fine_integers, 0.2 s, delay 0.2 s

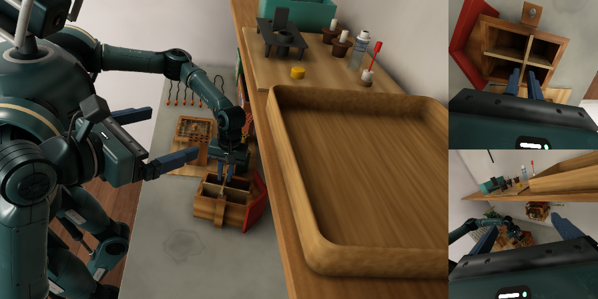R 341 -332 505, 78 62 -13, 61 -79 -7, 110. L 511 5 119, 2 0 -100, -96 30 -2, 18. Base. Camera 352 -792 822, 14 79 -60, 99 -10 11
34097,-33172,50525,-19617,-6096,-16856,11000,51069,508,11893,-18587,25205,-202,1783,0,0,0

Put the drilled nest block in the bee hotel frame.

34088,-33169,50514,-19618,-6096,-16856,11000,50199,2506,16469,-21063,23737,-769,1783,-10,16,0
